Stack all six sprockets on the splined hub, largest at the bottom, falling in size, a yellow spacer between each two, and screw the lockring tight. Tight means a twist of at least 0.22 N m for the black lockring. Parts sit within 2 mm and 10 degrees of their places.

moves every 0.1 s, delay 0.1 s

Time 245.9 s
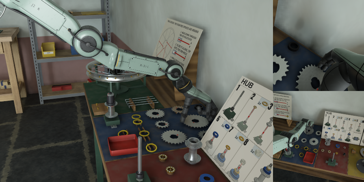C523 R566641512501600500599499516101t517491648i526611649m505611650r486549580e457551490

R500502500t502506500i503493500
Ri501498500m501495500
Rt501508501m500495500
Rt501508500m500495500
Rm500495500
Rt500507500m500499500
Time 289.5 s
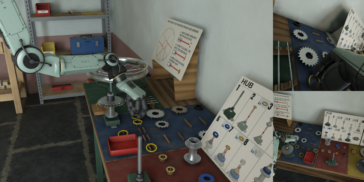C523 R500642525501600499586498449017t519537649i531571651m508576650r487549580e401566491

Rt501508497i499494498m500495498r500500497
Rt501509497i499493498r500500496
Rm500495498
Rr500500497
Rr500500497
R499501500
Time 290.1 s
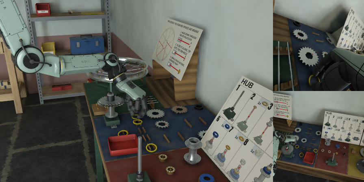C523 R500642525501600499586498449017t519537649i531571651m508576650r487549575e401566491

R499500500r500501497
hold
Rr500501497
R500499500
Rr500501497
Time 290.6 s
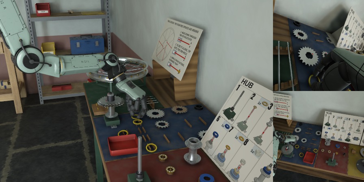C523 R499642525501600499586499449017t519537649i531571651m508576650r487550571e401566491

hold
hold
R500499500r500501499
R500498500
R500498500
R500497500
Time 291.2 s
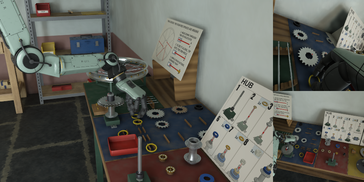C523 R499641525501600499586499449017t519537649i531570651m508575650r486551568e400566491

R500494500
R500490500
R500487500
R500487500
R500491500
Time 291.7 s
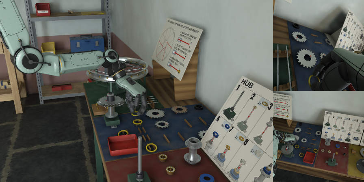C523 R500637525501600499586499449017t519537649i531570651m508575650r486551568e400567491

hold
hold
hold
R500490500
R499480500
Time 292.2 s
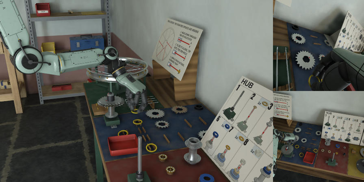C523 R499634525501600498586499449017t519537649i531570651m508575650r486551568e400567490

R497471499
R494465498
R489460496
R483458493
R475460490500500500500
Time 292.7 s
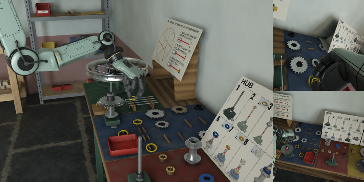C523 R496615524501600499586498449017t519537649i531570651m508575650r486551568e397567489

R468464487
R464473485500501500500
R463484485
R467497487500500500500
R475508489
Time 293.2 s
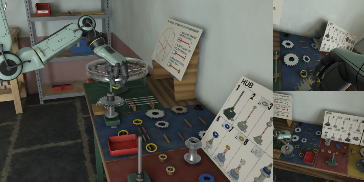C523 R478601517503600499586497449017t519537649i531570651m508575650r486551568e384569480

R487514494
R496515499
R500510500
hold
R500500500
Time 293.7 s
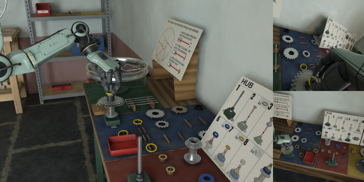C523 R473607515503600499586497449017t519537649i531570651m508575650r486551568e377569475

R500499500501500500500
hold
R500500500
hold
R500501500500500501500
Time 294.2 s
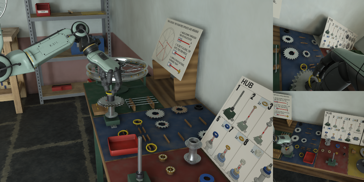C523 R473607515502600500586498449017t519537649i531570651m508575650r486551568e377569475

R500502500500500502500
R500503500
R500504500
R500504500
R500504500
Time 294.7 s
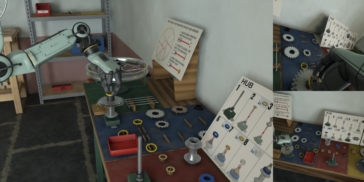C523 R473608515501600500586499449017t519537649i531570651m508575650r486551568e378569475

hold
hold
hold
Rt501509498i499495498m500496499r500500501
Rt501503499i499501499m500500499r500498505
Rt501496500i500508500m500504500r500497509
